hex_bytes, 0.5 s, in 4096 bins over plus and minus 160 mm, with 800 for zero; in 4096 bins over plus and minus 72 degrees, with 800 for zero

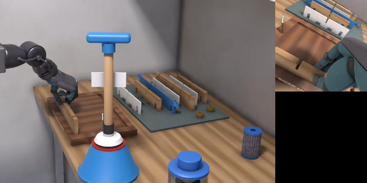R -236 611 1439, -11 97 20, 93 3 37, 7, tips 15 36 122, 23 57 122, 6 58 123, -8 29 64, -17 32 56. Base. Camera 683, 1 37 93, 100 -2 0

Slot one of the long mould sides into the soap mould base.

7FA7F981D800800800EEA7E26CC88181588882380D8AE8508037FC8117F37FF7EF800800800
